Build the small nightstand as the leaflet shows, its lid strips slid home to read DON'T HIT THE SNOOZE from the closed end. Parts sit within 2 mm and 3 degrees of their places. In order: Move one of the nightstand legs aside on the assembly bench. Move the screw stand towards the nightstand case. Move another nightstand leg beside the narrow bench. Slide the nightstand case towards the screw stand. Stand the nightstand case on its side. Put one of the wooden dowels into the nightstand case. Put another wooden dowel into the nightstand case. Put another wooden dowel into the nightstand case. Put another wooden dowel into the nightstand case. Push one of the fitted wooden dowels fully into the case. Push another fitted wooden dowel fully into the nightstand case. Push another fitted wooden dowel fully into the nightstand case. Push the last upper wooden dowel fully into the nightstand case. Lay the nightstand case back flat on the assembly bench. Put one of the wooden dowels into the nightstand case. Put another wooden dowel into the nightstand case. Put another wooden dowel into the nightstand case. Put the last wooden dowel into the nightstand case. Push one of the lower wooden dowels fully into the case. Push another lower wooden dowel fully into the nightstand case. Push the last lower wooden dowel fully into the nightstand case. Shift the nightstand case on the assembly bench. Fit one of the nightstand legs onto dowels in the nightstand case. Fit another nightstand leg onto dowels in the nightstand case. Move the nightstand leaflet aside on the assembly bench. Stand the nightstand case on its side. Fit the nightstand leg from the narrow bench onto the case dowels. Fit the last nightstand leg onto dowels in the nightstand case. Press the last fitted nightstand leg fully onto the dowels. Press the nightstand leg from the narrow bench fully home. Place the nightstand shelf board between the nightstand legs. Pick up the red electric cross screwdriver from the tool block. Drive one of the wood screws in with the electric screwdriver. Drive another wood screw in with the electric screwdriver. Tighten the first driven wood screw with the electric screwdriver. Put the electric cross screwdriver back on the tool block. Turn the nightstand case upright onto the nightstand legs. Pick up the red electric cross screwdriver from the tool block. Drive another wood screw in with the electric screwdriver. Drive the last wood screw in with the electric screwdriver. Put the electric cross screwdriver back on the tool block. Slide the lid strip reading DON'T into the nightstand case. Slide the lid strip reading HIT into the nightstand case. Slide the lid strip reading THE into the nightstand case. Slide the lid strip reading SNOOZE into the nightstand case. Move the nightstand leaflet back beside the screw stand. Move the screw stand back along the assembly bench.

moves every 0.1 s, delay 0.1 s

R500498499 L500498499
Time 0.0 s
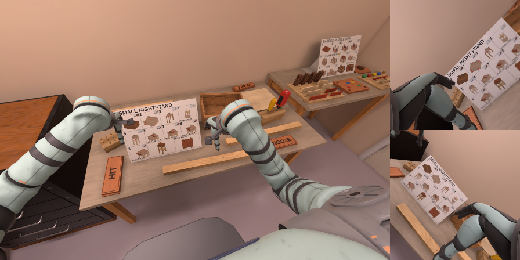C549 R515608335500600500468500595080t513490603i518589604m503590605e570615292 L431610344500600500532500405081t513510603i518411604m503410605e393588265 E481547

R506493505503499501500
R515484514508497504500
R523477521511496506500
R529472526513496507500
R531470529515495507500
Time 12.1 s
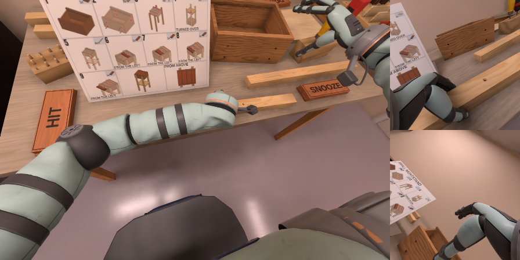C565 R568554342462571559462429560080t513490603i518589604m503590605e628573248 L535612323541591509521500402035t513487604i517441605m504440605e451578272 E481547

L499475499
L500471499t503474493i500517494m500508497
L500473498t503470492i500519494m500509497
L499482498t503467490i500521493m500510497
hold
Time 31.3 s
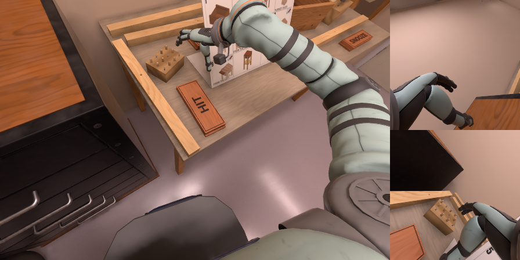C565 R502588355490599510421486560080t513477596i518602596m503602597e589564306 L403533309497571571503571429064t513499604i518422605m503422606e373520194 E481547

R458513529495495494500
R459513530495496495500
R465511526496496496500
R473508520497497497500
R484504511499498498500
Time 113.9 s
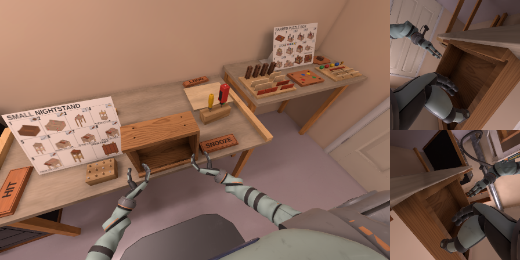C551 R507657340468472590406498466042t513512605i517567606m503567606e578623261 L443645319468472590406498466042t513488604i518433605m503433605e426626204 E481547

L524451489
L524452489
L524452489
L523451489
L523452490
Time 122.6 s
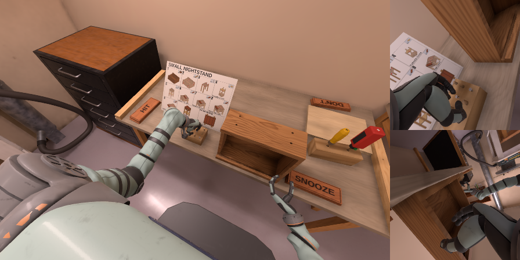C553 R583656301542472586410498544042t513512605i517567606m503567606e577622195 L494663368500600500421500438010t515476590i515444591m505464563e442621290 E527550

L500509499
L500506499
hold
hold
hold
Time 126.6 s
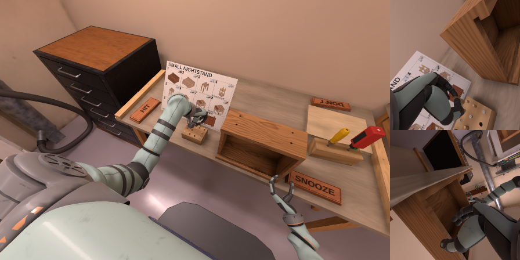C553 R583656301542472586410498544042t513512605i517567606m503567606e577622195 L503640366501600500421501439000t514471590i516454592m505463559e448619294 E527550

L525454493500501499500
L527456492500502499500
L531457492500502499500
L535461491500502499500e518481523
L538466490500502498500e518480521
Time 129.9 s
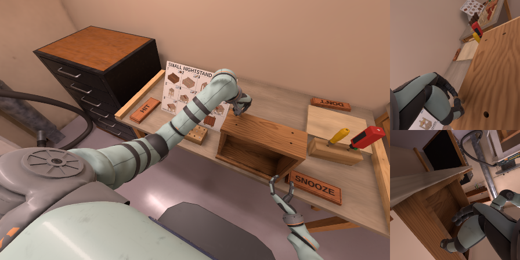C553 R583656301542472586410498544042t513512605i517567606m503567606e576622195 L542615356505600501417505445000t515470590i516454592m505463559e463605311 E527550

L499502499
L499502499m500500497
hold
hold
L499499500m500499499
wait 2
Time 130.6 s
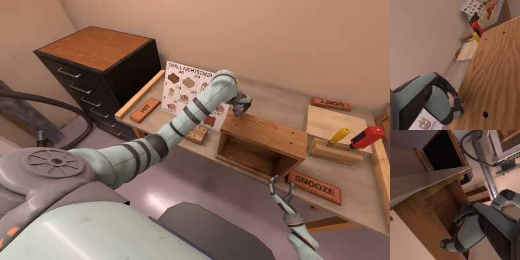C553 R583656301542472586410498544042t513512605i517567606m503567606e577622195 L542615356505600501417505445000t515470590i516455591m505463554e463605311 E527550

L499499499
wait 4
Lm500500499
Lt501496498i501504498
Lt500501500i500501500m500500501
Li500499500m500500501
Lt500502500i500498500
L499499500t500502500i500497500
Lt500504500i499496500
Lt500506501i499492500m500501503
Lt500504500m500500505
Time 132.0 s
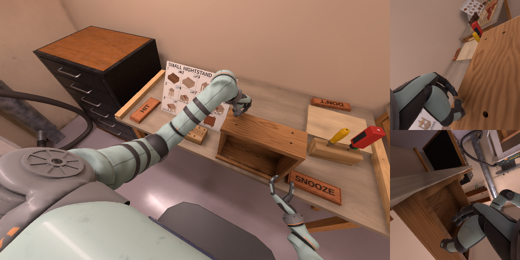C553 R583656301542472586410498544042t513512605i517567606m503567606e576622195 L542615356505600501417505445004t515474590i516451592m505462554e463605311 E527550

Lm500500505
L499498499m500500505
Lm500501504
hold
L499495499
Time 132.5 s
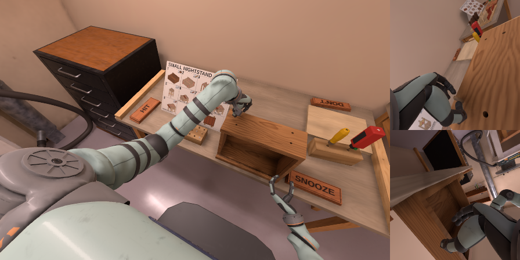C553 R583656301542472586410498544042t513512605i517567606m503567606e576622195 L542615356505600501417505445011t515477590i515444592m505463561e463605311 E527550

L499489499
L494482501
L486477503499500500500
L474486506497500500500
L461503510497500500500
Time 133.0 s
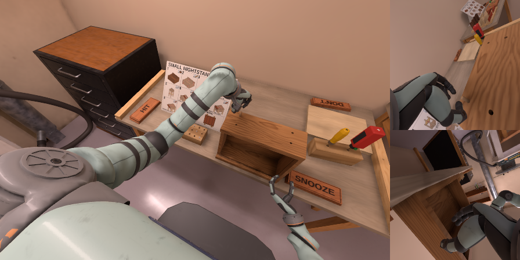C553 R583656301542472586410498544042t513512605i517567606m503567606e576622195 L539609357505600501417505445011t515477590i515444592m505464562e463604313 E527550

L455518511497499500500
L455526511
L458530511499499501500
L461533511500498501500e475513484
L463535510500498501500
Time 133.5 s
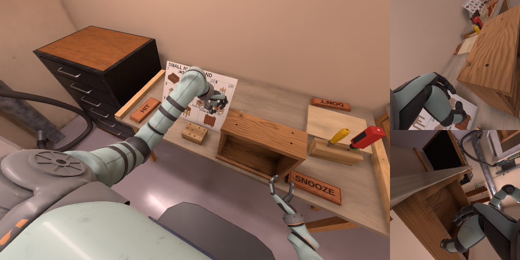C553 R583656301542472586410498544042t513512605i517567606m503567606e577622194 L515621363505600496418502443011t515477590i515444592m505464562e444610308 E527550

L464536509500498501500
L466537508
L467539508501498501500
L469541508502498502500
L472542507502498502500
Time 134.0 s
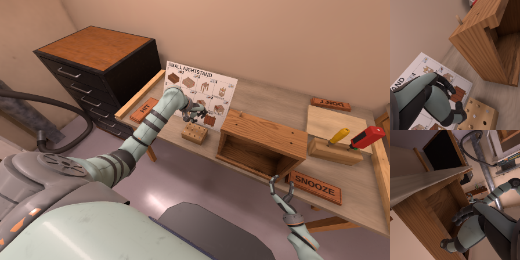C553 R583656301542472586410498544042t513512605i517567606m503567606e577622195 L496642369503600497420501441011t515477590i515444592m505464562e433615300 E527550

L478538505502498502500e497506488
L486531503502498502500
L492520501
hold
L500500499
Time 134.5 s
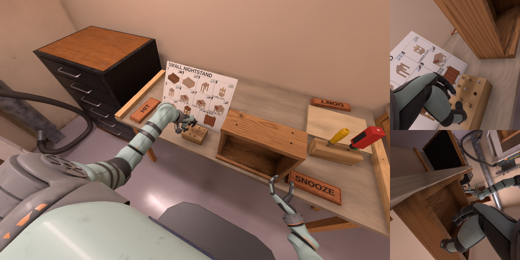C553 R583656301542472586410498544042t513512605i517567606m503567606e577622195 L488659371501600500421500439011t515477590i515444592m505464562e432617296 E527550

hold
L500498499
hold
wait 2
L500509499
L499519499
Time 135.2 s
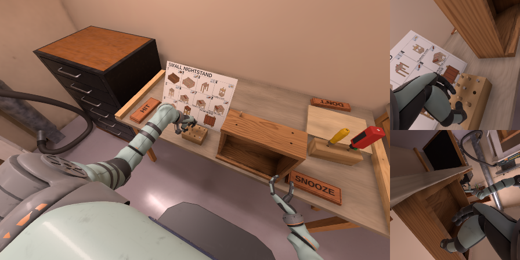C553 R583656301542472586410498544042t513512605i517567606m503567606e577622195 L488659371501600500421500438011t515477590i515444592m505464562e432617296 E527550

L499519499
L500514499
L500509499
L500505500
L500502499
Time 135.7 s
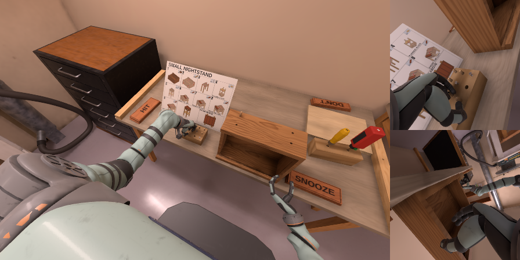C553 R583656301542472586410498544042t513512605i517567606m503567606e577622195 L488668371501600500421500439011t515477590i515444592m505464562e434617295 E527550

L500500499
hold
hold
Lt500497500i500503500
Lt500495500i500505500
Li500505500
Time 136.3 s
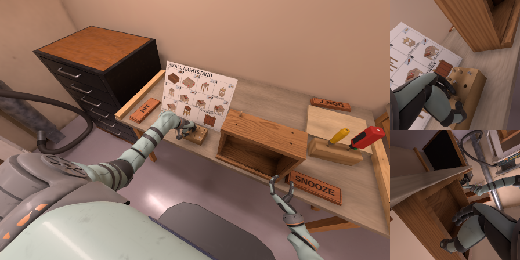C553 R583656301542472586410498544042t513512605i517567606m503567606e577622195 L488669371501600500421500439009t515476590i515446592m505464562e434617295 E527550

Li501505500
Lt500498500i501505500
Li501505500
Lt500498500i500505500
Lt500497500i500505499
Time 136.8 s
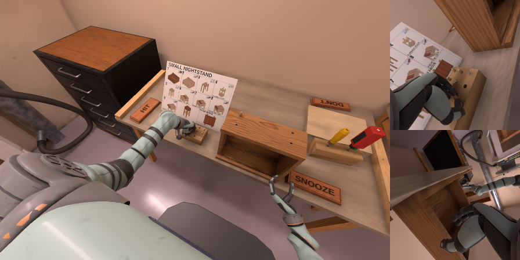C553 R583656301542472586410498544042t513512605i517567606m503567606e577622195 L488669371501600500421500438001t515472590i516453592m505464562e434617295 E527550

Lt500499499i500502498
Lm500499498
Lm500500498
Lt500498499i500502499m500500498
hold
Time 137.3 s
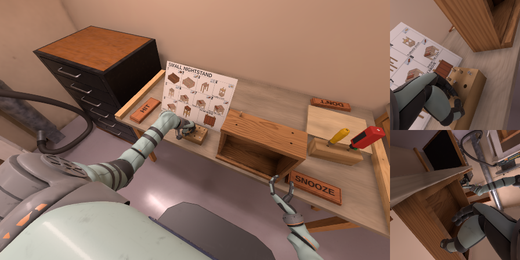C553 R583656301542472586410498544042t513512605i517567606m503567606e577622195 L488669371501600500421500438000t514472590i516455591m505464560e434617295 E527550

hold
L500493499
L500488499i500502500m500500499
L499487499
L499488499
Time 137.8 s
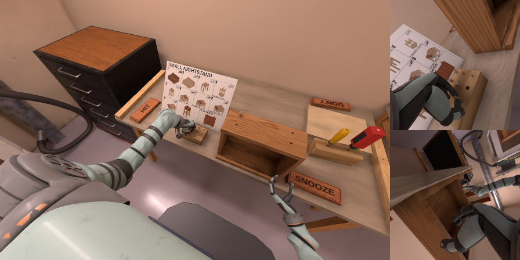C553 R583656301542472586410498544042t513512605i517567606m503567606e577622195 L488666371501600500421500438000t514472590i516455592m505464559e433617295 E527550

L500488499
L500488500
L500492499
L500496499
hold
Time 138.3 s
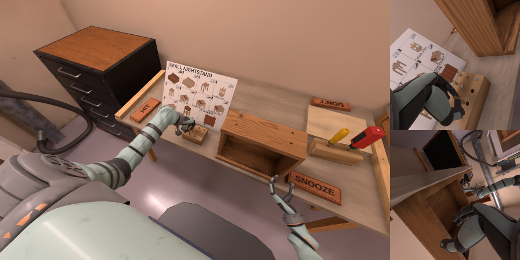C553 R583656301542472586410498544042t513512605i517567606m503567606e577622195 L488662371501600500421500438000t514472590i516455592m505464559e432617296 E527550

hold
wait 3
L499483500499499502500
L499466501498498503500
L502455500498498504500e501494512
L507450498498498504500e505493515
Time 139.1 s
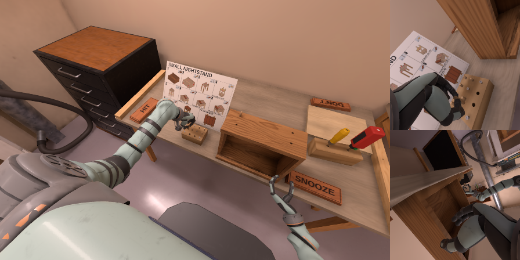C553 R583656301542472586410498544042t513512605i517567606m503567606e577622195 L487652372497600498422497437000t514472590i516455592m505464559e431616297 E527550

L513449495497498504500e509490518
L519450493497498504500
L524454490498498504500
L529458488498498504500
L533461487498499503500
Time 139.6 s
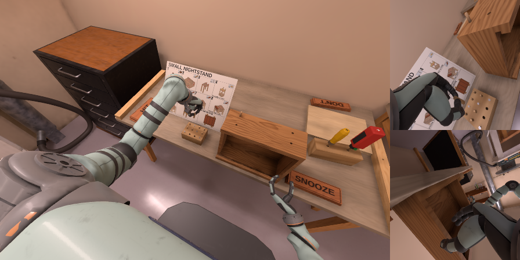C553 R583656301542472586410498544042t513512605i517567606m503567606e577622195 L497627368490599494426488434000t514472590i516455592m505464559e437610307 E527550

L536465485498499502500
L539470483
L541473482499500501500e536489511
L543476481499500501500e538489508
L544479481e537487505
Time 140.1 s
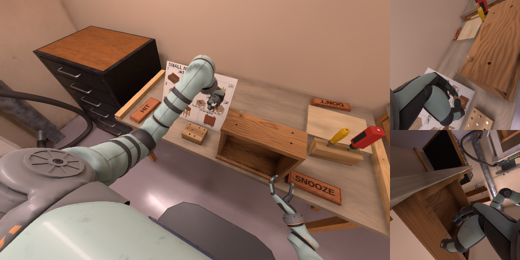C553 R583656301542472586410498544042t513512605i517567606m503567606e577622195 L518610359486599491427484434000t514472590i516455592m505464559e453603315 E527550

L545482481e536487503
L545484481500501499500e534486502
L545487480e527482506
L546488480501501498500e522476510
L546491481501502497500e521476508
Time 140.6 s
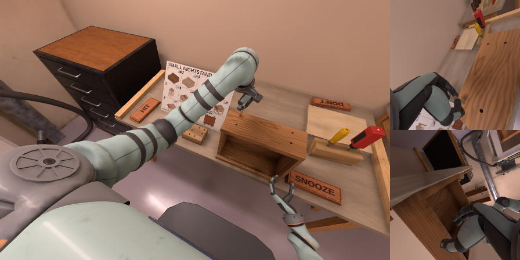C553 R583656301542472586410498544042t513512605i517567606m503567606e576622194 L545601348486599492426484434000t514472590i516455592m505464559e474592319 E527550

L546493480501502496500e521474508
L546495480501502496500e520471508
L546497481502502496500e521468507
L546500482503503494500e522470503
L545503483503504492500e523482494
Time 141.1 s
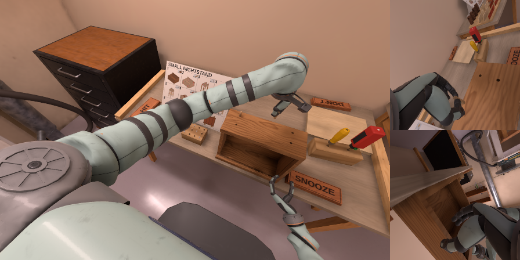C553 R583656301542472586410498544042t513512605i517567606m503567606e576622194 L569600339491599495424490436000t514472590i516455592m505464559e484579322 E527550

L541507486504506489500
L533512490506507488500
L518518495505506490500
L505521500504504493500
L499518501502502496500
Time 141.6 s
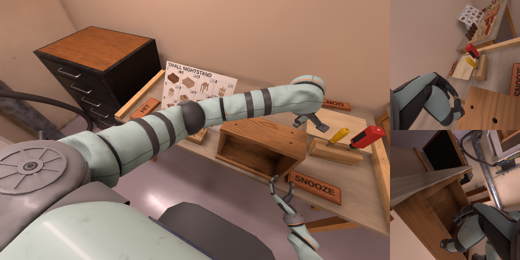C553 R583656301542472586410498544042t513512605i517567606m503567606e576622195 L587607334507600503417507444000t514472590i516455592m505464559e491577318 E527550

L498513500
L498507500
L499501500500500499500
hold
hold
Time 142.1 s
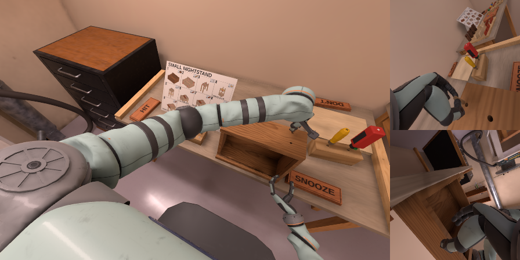C553 R583656301542472586410498544042t513512605i517567606m503567606e576622194 L587612334509599504417510445000t514472590i516455592m505464559e490581317 E527550

hold
hold
L498498499
L497498499
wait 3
L499499500
hold
L499500499
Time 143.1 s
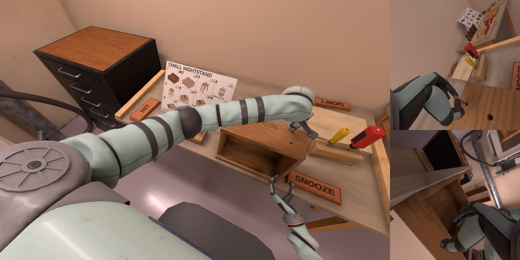C553 R583656301542472586410498544042t513512605i517567606m503567606e576622194 L587612334509599504417510445000t514472590i516455592m505464559e489581317 E527550

hold
hold
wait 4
L498500499
L498502499
L498503499
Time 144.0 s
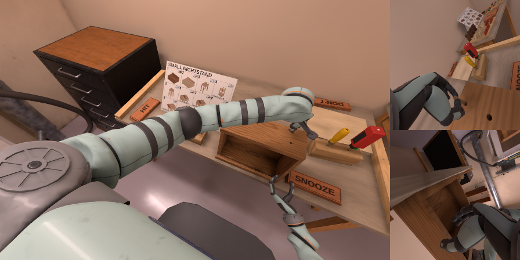C553 R583656301542472586410498544042t513512605i517567606m503567606e576622194 L587613334509599504417510445000t514472590i516455592m505464559e489582317 E527550

L499503499
hold
hold
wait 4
L498500500t501496499i501504497
L498501499t502493497i502507495m500500498
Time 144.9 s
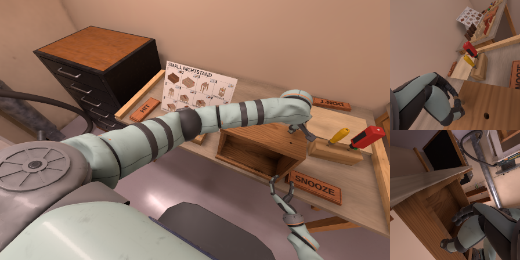C553 R583656301542472586410498544042t513512605i517567606m503567606e576622194 L587615334509599504417510445000t514472590i516455592m505464559e489582317 E527550

L499502499501500500500t502490496i502509494m500500497
L499502500
Lm500500497
L499501500
hold
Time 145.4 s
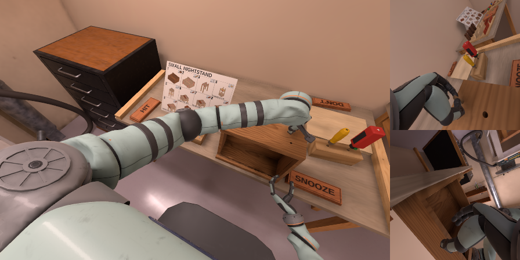C553 R583656301542472586410498544042t513512605i517567606m503567606e576622195 L587616334509599505417511445000t514471590i516455591m505463554e489583317 E527550

Lm500499499
hold
hold
L499499500
hold
hold
hold
L499498500
hold
hold
L499499499
L499498500
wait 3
Lt501492496i501507496m500500499
Lt500497499i500503499
Lt500501500i500499500m500500501
Lm500500501
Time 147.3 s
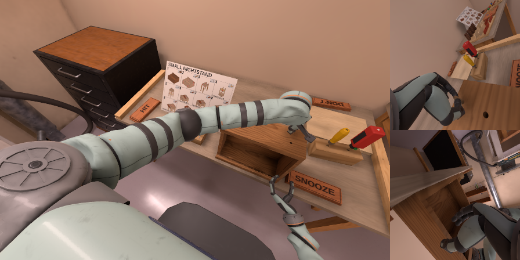C553 R583656301542472586410498544042t513512605i517567606m503567606e576622195 L587615334509599505417511445001t515472590i516455592m506463553e489583316 E527550

Lt500502500i500498500
L498499499t500502500i500498500
Lt500506501i499494500m500500501
Lt500506501i499491500m500501504
Lt500503500m500500505
Lt500499499m500500505
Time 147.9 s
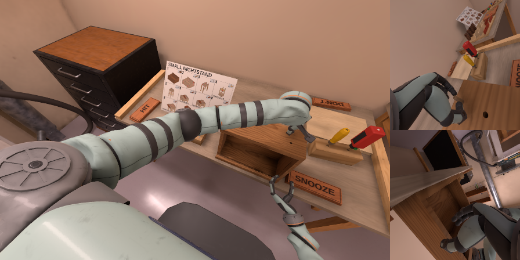C553 R583656301542472586410498544042t513512605i517567606m503567606e576622194 L587615334509599505417511445011t515479591i515446592m505463557e489583316 E527550

Lm500500505
hold
L499498500
L499494500
L499488500
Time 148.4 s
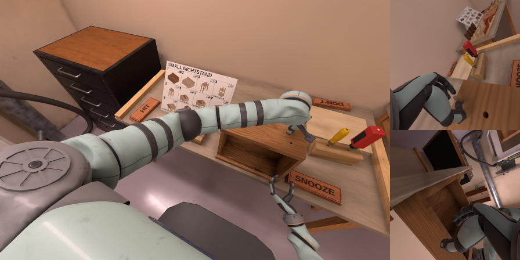C553 R583656301542472586410498544042t513512605i517567606m503567606e576622194 L587615334509599505417511445010t515477590i515445592m505463562e489583316 E527550

L498481507499500500500
L496476516498500500500
L488477529498499500500
L479482538498498500500
L470489540497498501500
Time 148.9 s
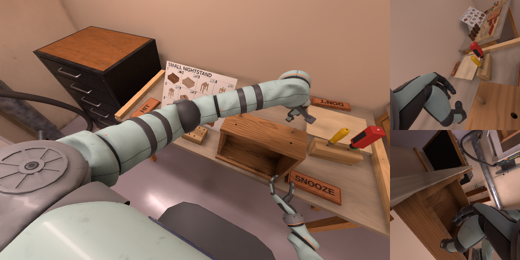C553 R583656301542472586410498544042t513512605i517567606m503567606e576622195 L584605344509600503417509444010t515477590i515444592m505463562e488578320 E527550

L463494537
L458498533499499501500
L455502529499499501500
L454507526499499501500
L455510523499499501500
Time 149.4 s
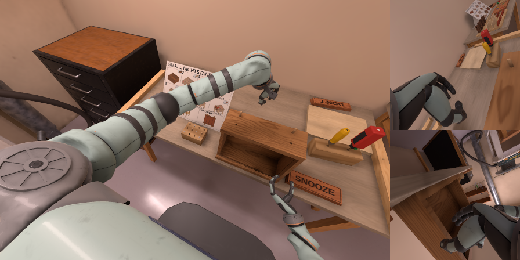C553 R583656301542472586410498544042t513512605i517567606m503567606e576622194 L563605362507600499419506442010t515477590i515444592m505463562e473578328 E527550

L455514520499499501500
L454517518
L455520515500499501500
L456523512500498502500
L457527510
